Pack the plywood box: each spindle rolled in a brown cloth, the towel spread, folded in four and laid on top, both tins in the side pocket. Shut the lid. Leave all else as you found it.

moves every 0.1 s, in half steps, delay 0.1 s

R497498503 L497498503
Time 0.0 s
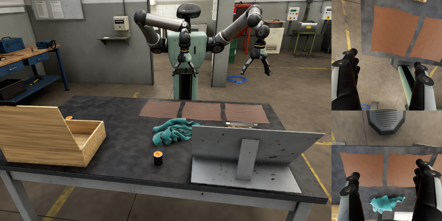C528 R526616600499600500600501494126t500425645i523574647m500574647r477574647e458527625 L633604563500600499400500506126t500576645i523426647m500426647r477426647e645524638

hold
L503496503499498501500
L510492505497496503500
L515490505496496504500
L521490508496494507500
L527488508495490510500
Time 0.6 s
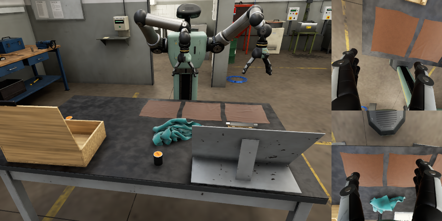C528 R526616600499600500600501494126t500425645i523574647m500574647r477574647e458527625 L637602563496600497400496503126t500576645i523426647m500426647r477426647e648525641

L534486510494488511500e522504523
L538486511493488512500e526506531
L542484513490486515500e533512535
L543486514490486518500e538518538
L548490516489484521500e543524540
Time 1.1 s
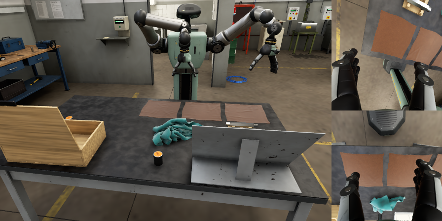C528 R526616600499600500600501494126t500425645i523574647m500574647r477574647e457527625 L647599566483598488402482492126t500576645i523426647m500426647r477426647e657528651

L549494517489484524500e545532542
L548498518489484527500e547540544
L545502518486484529500e547546547
L541508517486486529500e545554545
L533516515486486532500e545562540
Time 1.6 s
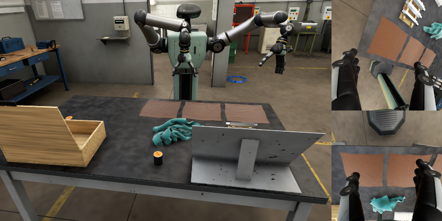C528 R526616600499600500600501494126t500425645i523574647m500574647r477574647e457527625 L660600569462589474412456481126t500576645i523426647m500426647r477426647e670540664

L527522511488488536500e543570537
R499500501 L517528506486490538500e540580531
L507532502486492541500e536588524
L492534494485496542500e529592514
L478538485485498542500e523600504
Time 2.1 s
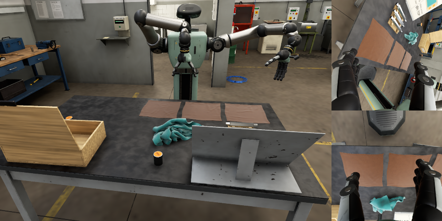C528 R526616600499600500600501494126t500425645i523574647m500574647r477574647e457527625 L663607569436565460436426483126t500576645i523426647m500426647r477426647e681562672

L461536476486502543500e514600489
L444532470486506543500
L428528464486510543500
L409520456486514541500
L391510451487518539500
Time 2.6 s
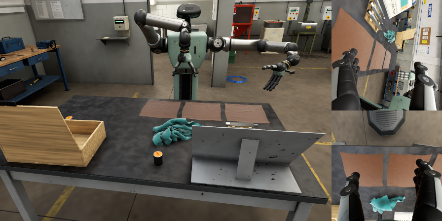C528 R526616600499600500600501494126t500425645i523574647m500574647r477574647e457527625 L647615559413529459469405496126t500576645i523426647m500426647r477426647e682589665

L377496448488520536500
L367494449492520532500
L361490452501522527500e456550415
L363490456508520517500e457528414
L368496462520516506500e457512422
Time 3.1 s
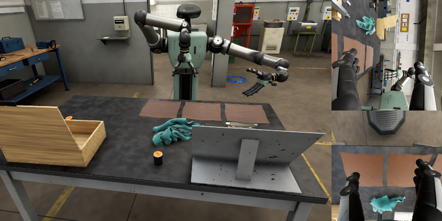C528 R526616600499600500600501494126t500425645i523574647m500574647r477574647e457527625 L611613545403503477496400502126t500576645i523426647m500426647r477426647e672605643

L375506466530514497500e456496424
L389516470537508484500e457482428
L405524474542502474500e462468437
L419532478543496470500e466462444
L434534480542492466500e465456451
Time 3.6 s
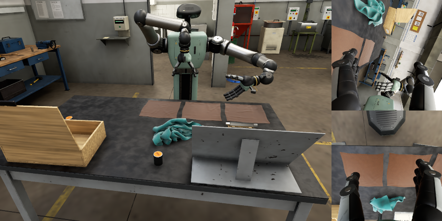C528 R526616600499600500600501494126t500425645i523574647m500574647r477574647e457527625 L582619537403523488482407468126t500576645i523426647m500426647r477426647e661600626

L448534483541486462500e469452452
L462530483537482460500e470448457
L475526482531480460500e467444462
L489522480525478460500e467442462
L501516480522474460500e467440471
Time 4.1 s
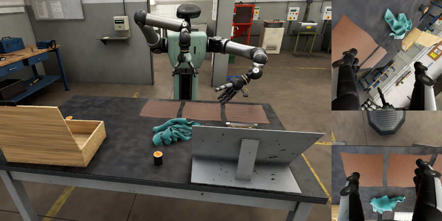C528 R526616600499600500600501494126t500425645i523574647m500574647r477574647e458527625 L574629531420559487461433437126t500576645i523426647m500426647r477426647e653586615

L511510479518472461500e467444473
L521502478514470462500e471444478
L528496477508470465500e471442484
L535492478504470466500e472442488
L539486477501470469500e476448492
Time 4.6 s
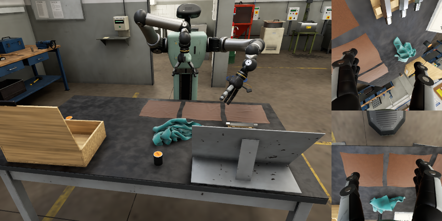C528 R526616600499600500600501494126t500425645i523574647m500574647r477574647e458527625 L581630524449583477463455419126t500576645i523426647m500426647r477426647e647570611

L542480480501470472500e473452492
L542476483498472474500e475456494
L543474482497472476500e477460496
L540474484495474480500e480466497
L537474487495478483500e482468498
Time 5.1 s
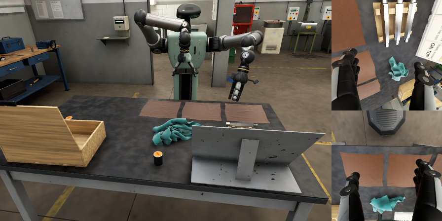C528 R526616600499600500600501494126t500425645i523574647m500574647r477574647e458527625 L593624518476591465476460412126t500576645i523426647m500426647r477426647e642559611

L534474490493482484500e483470499
L529474492495484486500e483476499
L523480495496486490500e486484497
L516484496496490493500e489488497
L510490499497494494500
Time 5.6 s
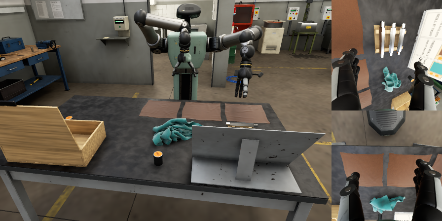C528 R526616600499600500600501494126t500425645i523574647m500574647r477574647e458527625 L602619515491591459484458411126t500576645i523426647m500426647r477426647e640553612

L504494502
hold
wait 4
L496496504
L496494504
hold
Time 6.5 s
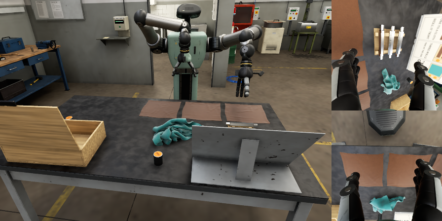C528 R526616600499600500600501494126t500425645i523574647m500574647r477574647e458527625 L602618515493591458484458411126t500576645i523426647m500426647r477426647e640552612

hold
hold
L497502503t500497500i500503500m500503500r500503500
L497508503t500494500i500506500m500506500r500506500
L499514501t500491500i500509500m500509500r500509500
L499516501499500501500t500489500i500510500m500510500r500510500
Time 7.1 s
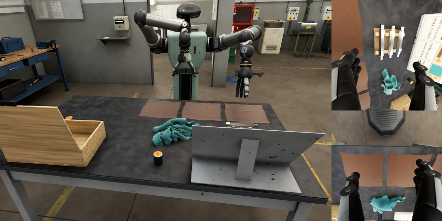C528 R526616600499600500600501494126t500425645i523574647m500574647r477574647e458527625 L602620515493591458484458411120t500570645i523432647m500432647r477432647e640553612

L499522501t500490500i500511500m500511500r500511500
L499526501t500492500i500511500m500511500r500511500
L499526499497500500500t500494500i500511500m500511500r500511500
L499526499t500494500i500511500m500511500r500511500
L499528501t500494500i500511500m500511500r500511500
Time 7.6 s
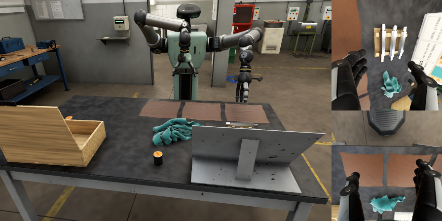C528 R526616600499600500600501494126t500425645i523574647m500574647r477574647e458527625 L602626514492590457485456411095t500559646i523447647m500447647r477447647e641556612

L497526500t500493500i500511500m500511500r500511500
L499526499t500492499i500511500m500511500r500511500
L499526499497500500500t500491499i500512500m500512500r500512500
L497526500t500490500i500512500m500512500r500512500
L497526500t500490500i500506500m500506500r500506500
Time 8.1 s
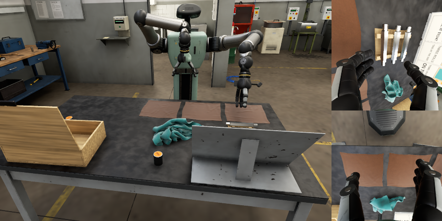C528 R526616600499600500600501494126t500425645i523574647m500574647r477574647e458527625 L602635513492590456485455412066t500549645i523465647m500465647r477465647e642561611

L499526499t500490500i500505500m500505500r500505500
L497526497t500490500i500504500m500504500r500504500
L497526497t500489500
L497526494497500500500t500498499
L497522494t500488497i500507498m500507498r500507498
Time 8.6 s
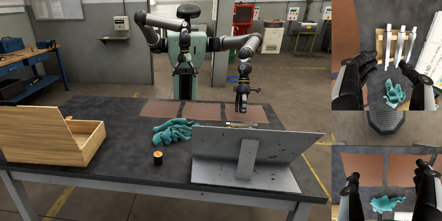C528 R526616600499600500600501494126t500425645i523574647m500574647r477574647e458527625 L602643512492589455485455412047t500536645i523471647m500471647r477471647e642565609

L497524494t500498500i500500499m500500499r500500499
L497520494t500498500i500499500m500499500r500499500
L497518494t500499501
L497514497
L497512497
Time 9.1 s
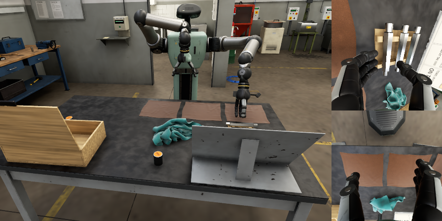C528 R526616600499600500600501494126t500425645i523574647m500574647r477574647e458527625 L601649510492589455485455412043t500532645i523471647m500471647r477471647e640568608

L497506497
L497504500
hold
hold
hold
L499504499
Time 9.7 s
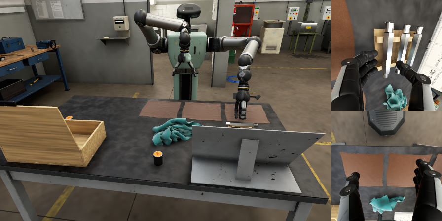C528 R526616600499600500600501494126t500425645i523574647m500574647r477574647e458527625 L601650509492589455485454412042t500531645i523471647m500471647r477471647e640569607

L497510497
L497514494e482502490
L496516493e481504488
L496516493e485512490
L496518493
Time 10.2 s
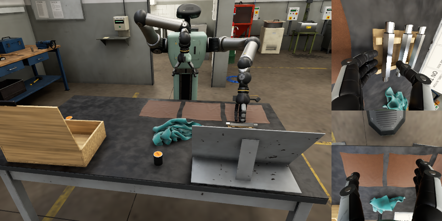C528 R526616600499600500600501494126t500425645i523574647m500574647r477574647e458527625 L601655507492589455485455412042t500531645i523471647m500471647r477471647e637571605

L497518491
L497518494
L499512496
L497506497
hold
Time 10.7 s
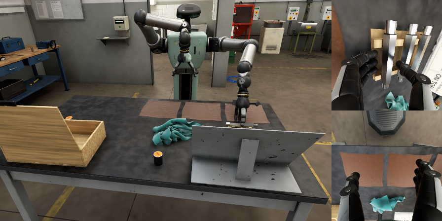C528 R526616600499600500600501494126t500425645i523574647m500574647r477574647e458527625 L601659505492589455485454412042t500531645i523471647m500471647r477471647e635573604

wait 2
Lt500497500i500503500m500503500r500503500
Lt500495500i500505500m500505500r500505500
hold
Lt500495500i500505500m500505500r500505500
Lt500495500i500505500m500505500r500505500
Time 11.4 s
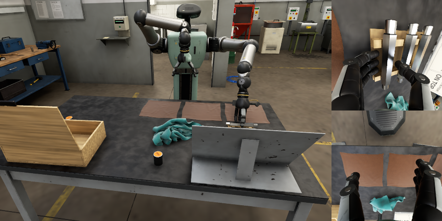C528 R526616600499600500600501494126t500425645i523574647m500574647r477574647e458527625 L601659505492589455485454412034t500527645i523476647m500475647r477475647e635573604

Lt500495500i500505500m500505500r500505500
Lt500495500i500505500m500505500r500505500
Lt500495500i500505500m500505500r500505500
Lt500501500i500505500m500505500r500505500
Lt500501500i500505500m500505500r500505500
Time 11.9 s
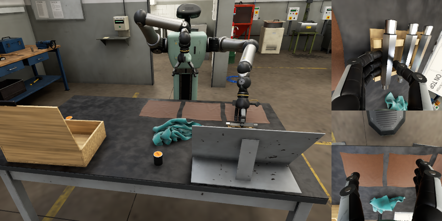C528 R526616600499600500600501494126t500425645i523574647m500574647r477574647e458527625 L601659504492589455485454412022t500522645i523482647m500482647r477482647e635573604

Lt500494498i500503499m500502499r500502499
L499498501t500481493i500507497m500507497r500507497
Lt500471487i500512495m500512495r500512495
Lt500470485i500515494m500515494r500514494
Lr500515494
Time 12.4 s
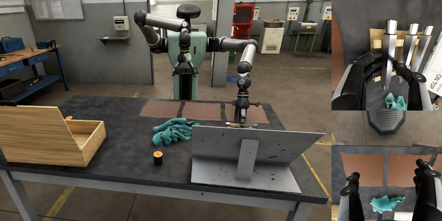C528 R526616600499600500600501494126t500425645i523574647m500574647r477574647e458527625 L601659504492589455485454412019t500520644i523483646m500484646r477484646e635574604

hold
Li500516494
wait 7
L500486506
L498472507
L497450508
L494436514500500500500
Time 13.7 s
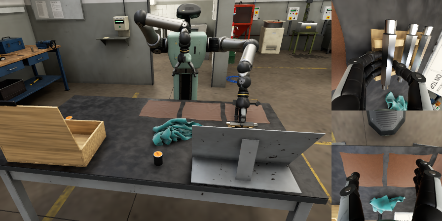C528 R526616600499600500600501494126t500425645i523574647m500574647r477574647e458527625 L601657505492589455485455412018t500519644i523483647m500483646r477484646e636571605

L485436528503500500500
L475448540507500499500
L461468555511500498500
L450484564514500498500
L446492568514500498500
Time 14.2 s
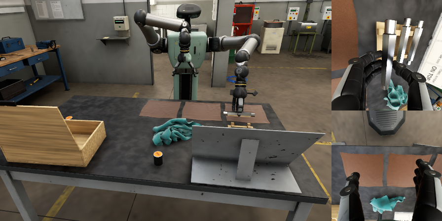C528 R526616600499600500600501494126t500425645i523574647m500574647r477574647e458527625 L595646515493592461485460410018t500519644i523483647m500483646r477484646e637564607

L446494568514500498500
L447494569516500496500
L445494570516502496500
L445494570516502496500e472486491
L447494569514500498500e468476492
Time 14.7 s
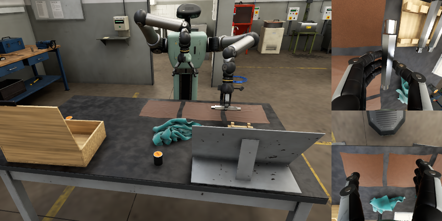C528 R526616600499600500600501494126t500425645i523574647m500574647r477574647e458527625 L580646533495596474483473405018t500519644i523483647m500483646r477484646e633561605

L447494569514500498500e465472492
L447494569516500496500e464478490
L447496569517500498500e459474492
L448498568514500498500e461478493
L453506564511502498500e468492492
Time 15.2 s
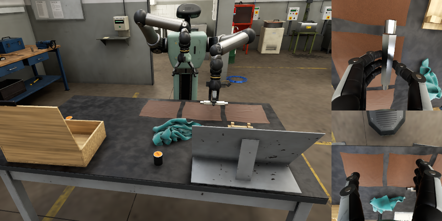C528 R526616600499600500600501494126t500425645i523574647m500574647r477574647e458527625 L566646552498599488483487402018t500519644i523483647m500483646r477484646e624554604

L458518561510502499500e476508489
L469528554506500500500e485516490
L476534547e490522490
L483532538e492520491
L486526529e493516493
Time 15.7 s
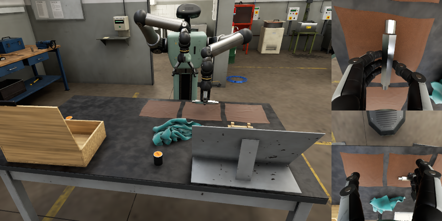C528 R526616600499600500600501494126t500425645i523574647m500574647r477574647e458527625 L557654566499600493482493402018t500519644i523483647m500483646r477484646e621558602

L489518521e492512494
L491510517t500473487i500517493m500516494e493508496
L497502511e496504498
hold
hold
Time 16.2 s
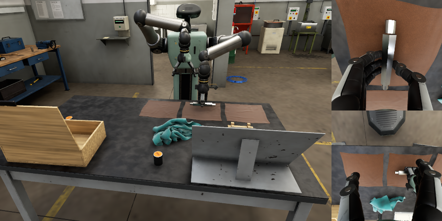C528 R526616600499600500600501494126t500425645i523574647m500574647r477574647e458527625 L555659570498600493482493402018t500519644i523483647m500484646r477484646e620560601

hold
hold
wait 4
L501498501
L501500501
L500502503
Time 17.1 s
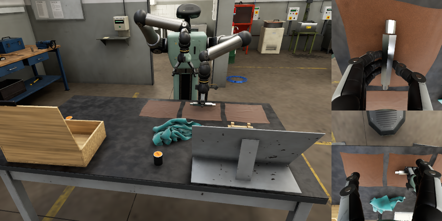C528 R526616600499600500600501494126t500425645i523574647m500574647r477574647e458527625 L556659570498600493482493402018t500519644i523483647m500484646r477484646e621560601

L500502503
L500504503
L499504501
L499502501
L499502501
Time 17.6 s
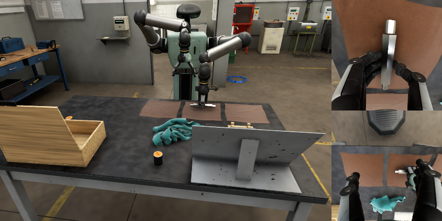C528 R526616600499600500600501494126t500425645i523574647m500574647r477574647e458527625 L556662570498600493482493402018t500519644i523483647m500484646r477484646e620561600

L498502504
L498502504
L500504503
L500504503
L500504503
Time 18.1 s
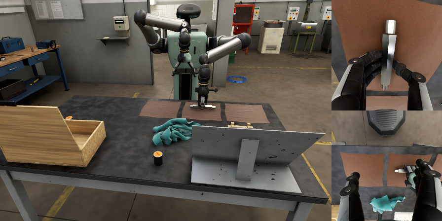C528 R526616600499600500600501494126t500425645i523574647m500574647r477574647e458527625 L556664570498600493482493402018t500519644i523483647m500484646r477484646e620563600

L500502503
L500494503t500472486i500516494
hold
hold
hold
